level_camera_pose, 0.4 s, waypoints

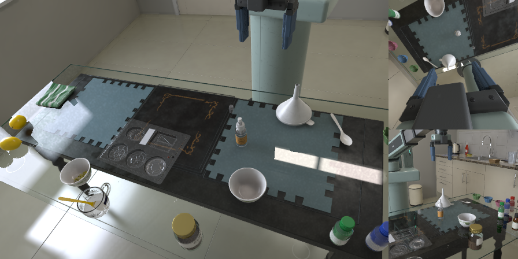R 96 310 517, 0 100 0, -83 0 56, 87. Camera 628, -14 74 66, 98 18 0
R524578379500600500417500556087

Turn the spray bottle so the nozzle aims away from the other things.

R513595374500600500417500556053
